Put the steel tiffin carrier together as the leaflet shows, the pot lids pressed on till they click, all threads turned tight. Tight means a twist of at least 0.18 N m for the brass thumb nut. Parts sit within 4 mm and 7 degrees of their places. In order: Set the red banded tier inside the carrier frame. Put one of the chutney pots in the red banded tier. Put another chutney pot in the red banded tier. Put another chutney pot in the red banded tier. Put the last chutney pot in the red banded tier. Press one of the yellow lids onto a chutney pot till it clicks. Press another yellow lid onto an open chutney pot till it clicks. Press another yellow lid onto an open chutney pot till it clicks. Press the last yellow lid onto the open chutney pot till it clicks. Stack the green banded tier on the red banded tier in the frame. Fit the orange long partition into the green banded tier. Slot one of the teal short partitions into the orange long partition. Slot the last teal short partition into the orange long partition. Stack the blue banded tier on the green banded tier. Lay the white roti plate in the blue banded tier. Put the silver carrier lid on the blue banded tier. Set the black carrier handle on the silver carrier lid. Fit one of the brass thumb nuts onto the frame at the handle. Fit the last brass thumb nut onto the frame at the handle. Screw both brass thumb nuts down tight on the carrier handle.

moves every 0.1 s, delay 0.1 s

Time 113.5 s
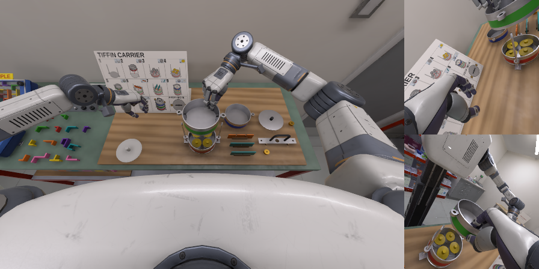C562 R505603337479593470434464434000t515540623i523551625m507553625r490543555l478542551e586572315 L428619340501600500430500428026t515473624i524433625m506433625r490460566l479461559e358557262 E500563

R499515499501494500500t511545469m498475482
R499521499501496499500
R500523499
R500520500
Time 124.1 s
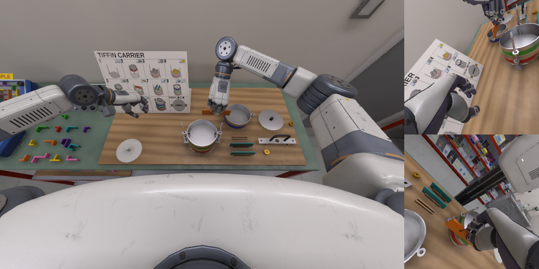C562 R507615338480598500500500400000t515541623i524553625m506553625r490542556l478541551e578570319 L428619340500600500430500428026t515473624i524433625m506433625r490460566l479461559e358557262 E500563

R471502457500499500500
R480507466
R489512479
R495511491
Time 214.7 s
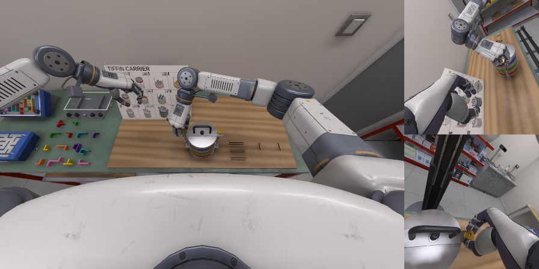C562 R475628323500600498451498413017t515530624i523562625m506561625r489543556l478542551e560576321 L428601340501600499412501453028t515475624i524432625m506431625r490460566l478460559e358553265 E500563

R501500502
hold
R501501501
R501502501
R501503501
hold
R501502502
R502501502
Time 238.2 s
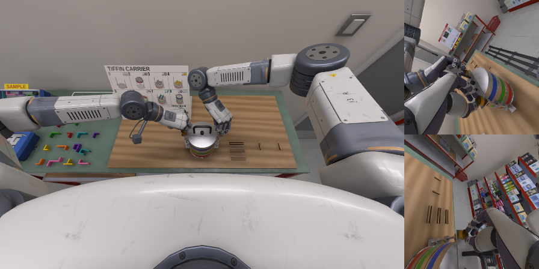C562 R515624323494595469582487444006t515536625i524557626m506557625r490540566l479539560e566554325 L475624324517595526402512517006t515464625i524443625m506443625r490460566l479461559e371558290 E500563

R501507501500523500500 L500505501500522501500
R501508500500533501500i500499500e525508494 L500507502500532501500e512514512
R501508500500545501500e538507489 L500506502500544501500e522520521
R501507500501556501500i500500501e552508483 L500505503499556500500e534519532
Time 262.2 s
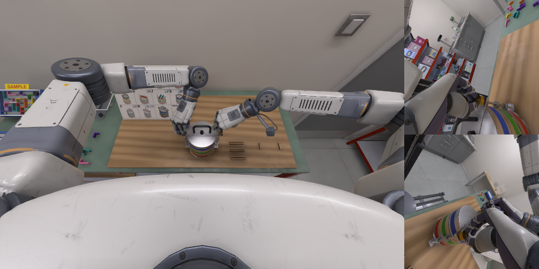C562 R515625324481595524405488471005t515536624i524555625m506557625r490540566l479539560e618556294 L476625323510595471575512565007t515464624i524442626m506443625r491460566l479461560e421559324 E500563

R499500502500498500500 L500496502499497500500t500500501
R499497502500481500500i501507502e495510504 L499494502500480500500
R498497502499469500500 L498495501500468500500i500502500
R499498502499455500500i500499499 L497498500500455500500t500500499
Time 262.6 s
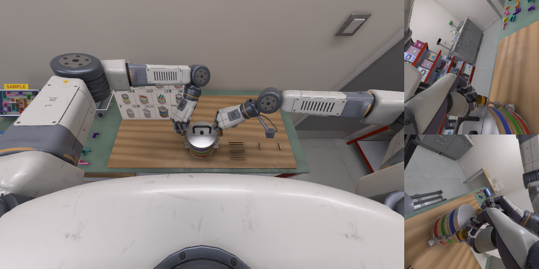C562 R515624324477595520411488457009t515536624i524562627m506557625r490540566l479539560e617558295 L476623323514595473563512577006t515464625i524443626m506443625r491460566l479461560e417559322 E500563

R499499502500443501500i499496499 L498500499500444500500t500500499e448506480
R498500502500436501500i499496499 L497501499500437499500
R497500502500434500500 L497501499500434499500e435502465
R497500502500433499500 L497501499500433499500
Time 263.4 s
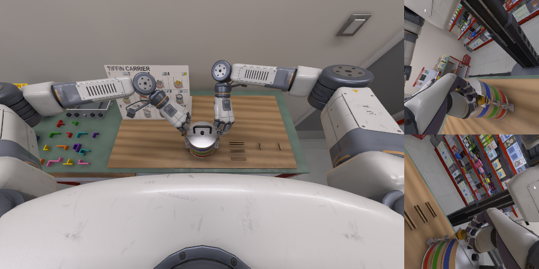C562 R515624323478595476541487410006t515536624i523558626m506557625r490540566l479539560e583562319 L476624324526596513425512565006t515464624i524443626m506443625r491460566l479461560e380560300 E500563

R500503501501461499500 L501501498501461499500
R501504501501472499500 L502502499500472499500
R501505501501491499500 L502503500500491499500
R501505501501512499500e507502498 L501505500500512500500e503512501
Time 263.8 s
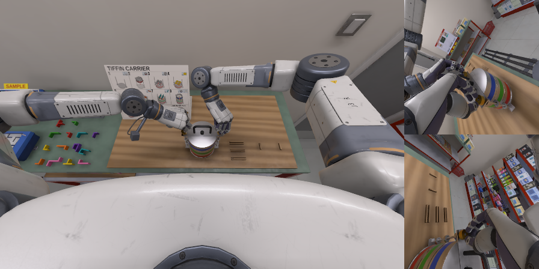C562 R515624323492595470578487439006t515536624i523558626m506557625r490540566l479539560e568559324 L475624324518595525403512523006t515464624i524443626m506443625r491460566l479461560e372555292 E500563

R502506501500527500500e518506495 L500506501500527500500
R502506500500540500500e532507490 L500506501499540500500i500499499
R501506500500552500500e545510484 L499506502499552500500
R501506500500561500500e558508476 L500505502499561500500i500499500
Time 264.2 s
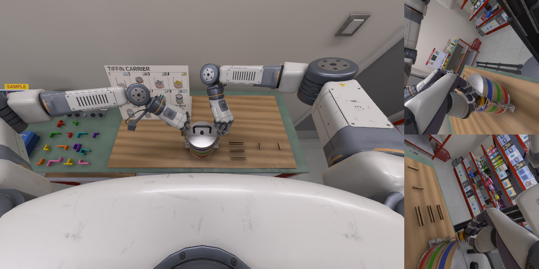C562 R515625323482595475550487414005t515536624i523556625m506557625r490540566l479539560e574560323 L476625324526595517419512557006t515464624i523443625m506443625r491460566l479461560e375560295 E500563

R501506501500565501500i501502501e565507468 L500504503500565500500
R501506500500567501500i501503501e566506461 L501504503500567500500
R500506500500567501500e564503456 L501504502500567501500i501499501e566498541
R500506500500566501500e557499454 L501504502500565501500e566492536
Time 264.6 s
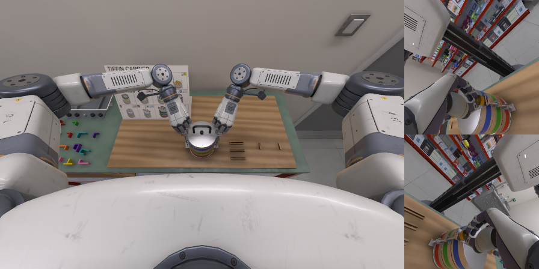C562 R515625324470595500460488409005t515536624i523555624m506557625r490540566l479539560e603562309 L476625323529595489500512599006t515464624i523443625m506443625r491460566l479461560e399562315 E500563

R500506501501563500500e548493457 L501504503500562501500e562491528
R499506501500555500500i501504502e535489466 L500504503500555501500i501498501e550493519
R499505501500543501500i501505502e522488478 L500503502500544500500e538495512
R499504502500534501500 L499503503500534500500
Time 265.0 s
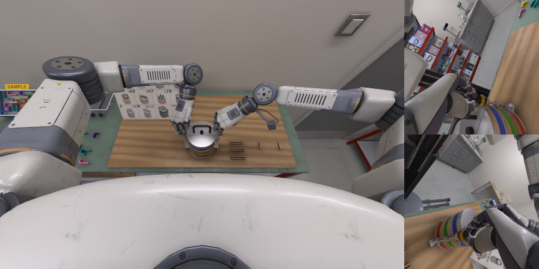C562 R515625324478595521410488459005t515536624i523555625m506557625r490540566l479539560e617558296 L476625323514595473565512575006t515464624i523443625m506443625r491460566l479461560e418559323 E500563

R498502503500524501500i501506502 L499501503500524500500e518502504
R498500503500505501500i501506502 L499499503500504500500
R499498503500486501500i501507502 L499496502499485500500
R499496503500473500500 L498494501499472500500i500501499
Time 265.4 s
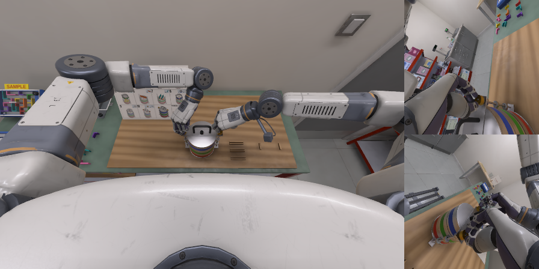C562 R515625324481595524405488473006t515536624i524557626m506557625r490540566l479539560e619555294 L476625323510595471575512565007t515464624i524442626m506443625r491460566l479461560e421559323 E500563

R499497502500461500500i500501500 L497496500500461500500e467503490
R499499501500450501500i499497499 L498500499500451500500e457503485
R499500501500441501500i499496499 L498502499500442500500
R498500502500437500500 L498501499500437499500e439505469
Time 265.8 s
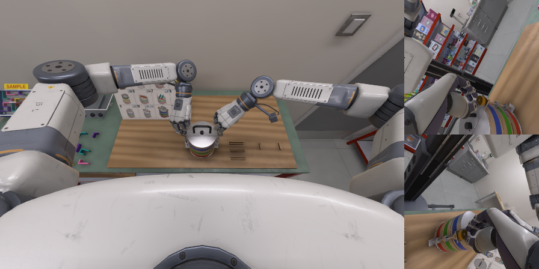C562 R515624324471595510433487427007t515536624i524559626m506557625r490540566l479539560e613559300 L476624323523595480531512594006t515464624i524443625m506443625r491460566l479461560e410561320 E500563

R497500503500435500500 L497500499500435499500
R497500502500433499500e433498542 L497500498500434499500e437499456
R498500501500434499500 L498500497500435499500
R499500501501437499500e437491528 L499499497501437499500e452490457
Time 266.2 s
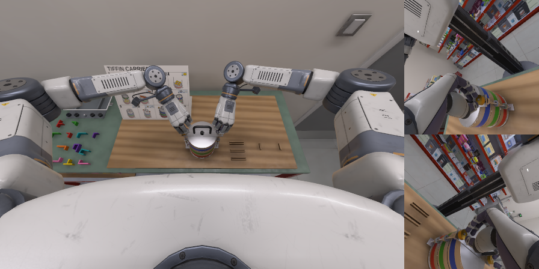C562 R514624323474595481522487403006t515536624i523558626m506557625r490540566l479539560e586561318 L476624323528596508440511579006t515464624i524443625m506443625r491460566l479461560e383561302 E500563

R499501501501445499500 L501500497501444499500
R499502501501455499500e458489514 L502500498501455499500
R500503501501464499500e468483510 L502502498500465499500
R501503501501475499500 L502501499500476498500
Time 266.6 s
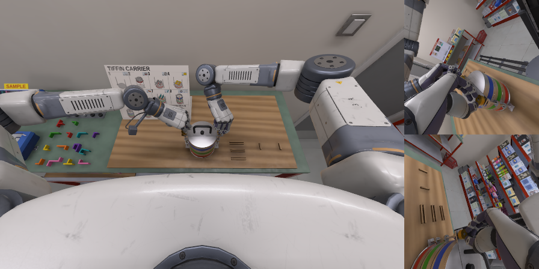C562 R514624323490595470575487435006t515536624i523558625m506557625r490540566l479539560e569557324 L475624324518595524405511528006t515464624i524443625m506443625r491460566l479461560e372557292 E500563

L501501499500488498500
hold
hold
R500500500500500500500
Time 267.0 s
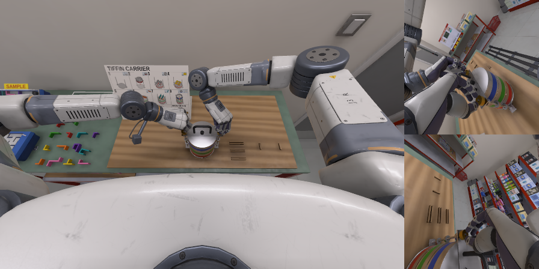C562 R515625323494595469582487444006t515536624i523558625m506557625r490540566l479539560e566555325 L475624324517595526402513517006t515464624i524443625m506443625r491460566l479461560e371556290 E500563

R500500500
hold
L499500499
hold
hold
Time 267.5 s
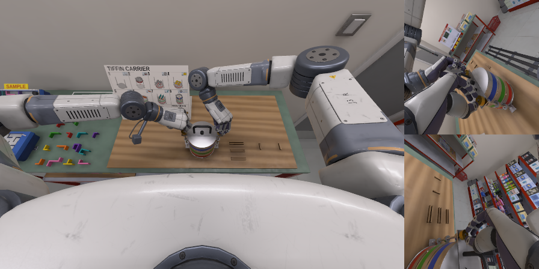C562 R515625323494595469582487444006t515536624i523558625m506557625r490540566l479539560e566555325 L475624323517595526402513517006t515464624i524443625m506443625r491460566l479461560e371556290 E500563

hold
R500503500500511500500 L500503501500511501500
R501505501500522500500e515504497 L499505501500522501500e507511506
R502506501500531500500e524504494 L500505502500531500500
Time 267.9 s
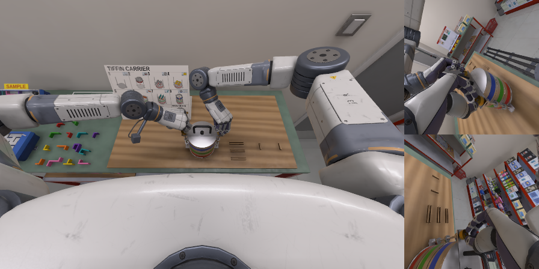C562 R515625323492595470577487438006t515536624i523557625m506557625r490540566l479539560e567556325 L475625323518595525404512525006t515464624i524442625m506443625r491460566l479461560e372556291 E500563

R502506500500542500500e535506490 L500505502499541500500
R501506500500552501500e547510484 L500503503500552500500
R500506499500561501500i501502501e559510476 L501503503500561500500
R500505499500564501500i501503501e564507469 L501503503500564500500i499501500
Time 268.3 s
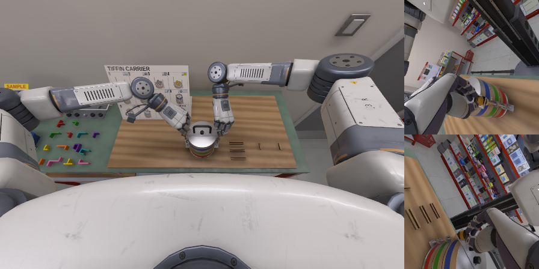C562 R515625324477595480530487406005t515536624i523555624m506557625r490540566l479539560e579557322 L475626324529595511433512574007t515464624i524442625m506443625r491460566l479461560e378562298 E500563

R500505498500566501500i501504501e566504462 L501503502500566501500
R499505498500567501500i501506502e563501457 L501503502500567501500e566496542
R499505498500565501500i501508503e556496456 L501502502500565501500
R499505499500561501500i502510504e545493460 L501502502500561501500t500500501i500501501
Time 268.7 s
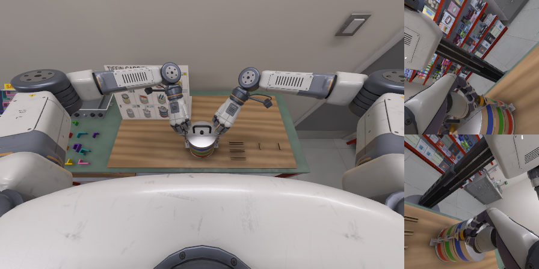C562 R515625324471595508439488422003t515536624i523551623m506557625r490540566l479539560e608557305 L476625323526595482523512596006t515464624i523442625m506443625r491460566l479461560e405562317 E500563

R498504499500552501500i502512504e532487470 L501502502501552502500
R497503500500539501500i502513505e519486482 L499502502501539502500i501502500
R497503500500528501500i502514505e509480493 L498501503501528501500
R497502501501523501500i502515505 L498501503500523501500e515501503
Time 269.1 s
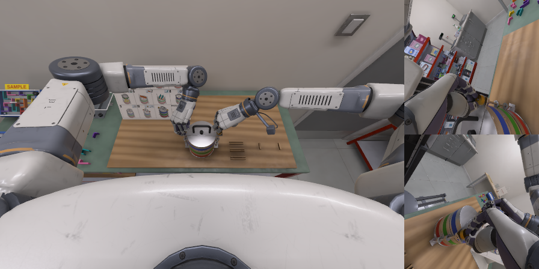C562 R515625324480595522407488466003t515536624i523552624m506557625r490540566l479539560e616551297 L476625322512595471571512569006t515464625i524443626m506443625r491460566l479461560e419560323 E500563

R497501501501515501500i503516504 L498499503
R496500501500499501500i503517504e501504499 L499498502500498500500i500501499
R498499501499485500500e501522497 L499496502501485500500t500500499
R500495501500478500500i499496499 L499495501501478500500
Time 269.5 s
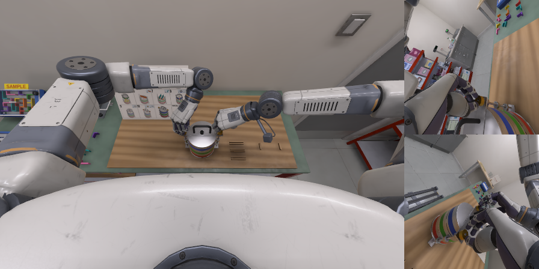C562 R515625324480595523405488470011t515536624i526568628m506557625r490540566l479539560e617550296 L476624322511595471573512567006t515464625i524444625m506443625r491460566l479461560e420560322 E500563

R501496501500470500500i498490498 L499496500500470500500i500499500
R500498501500458500500 L499499499500458500500e465504488
R498501502500446501500i499495499 L498502499500447500500
R497501502500438501500i500498499 L496502500500439500500e442504473
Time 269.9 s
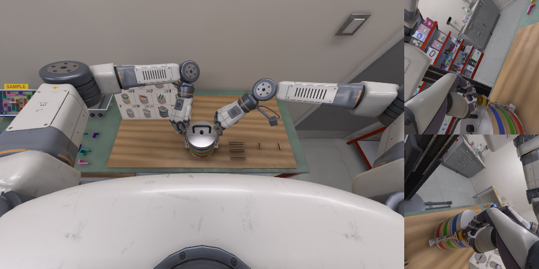C562 R515624324472595513426488434007t515536624i524559626m506557625r490540566l479539560e614556299 L476623323521595478540512591006t515464624i524443625m506443625r491460566l479461560e412562320 E500563

R497501502500435500500 L496501500500436499500e437504465
R497500502500434499500 L497500499500434499500e435499458
R498500501500434499500e432493539 L499499497500434499500
R499500500501436499500e434490532 L499499497500435499500
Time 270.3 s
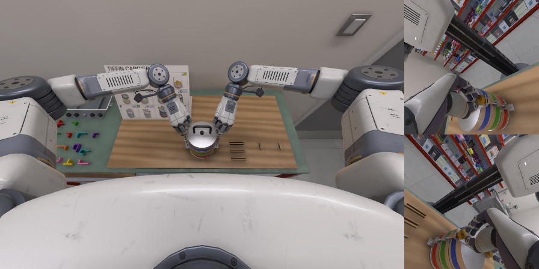C562 R514624323472595484511487402006t515536624i524557625m506557625r490540566l479539560e589559317 L476624323529596505449512585006t515464624i524443625m506443625r491460566l479461560e385562303 E500563

R499500501501439499500e440488524 L500500498501439499500
R499502501501450498500 L500500498501450499500
R500503501501460498500 L501501498501461499500
R501504501501473499500 L502502499500474499500
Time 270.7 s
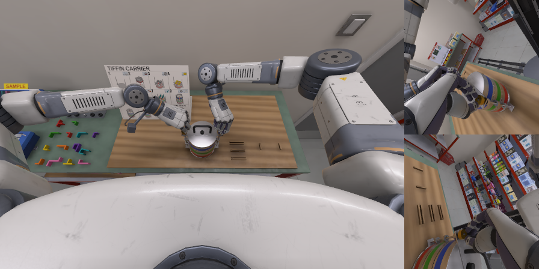C562 R515624323489595470572487431006t515536624i524557625m506557625r490540566l479539560e570556324 L475624324519595523406511532006t515464624i524443625m506443625r491460566l479461560e373558292 E500563

R501505501501495500500e495500501 L502504500500496499500
R501506501501516500500e510502498 L501506500500516500500e505513503
R502506501501533499500e526505493 L500506501500532500500
R502506501500546500500e539509488 L500506501499546500500
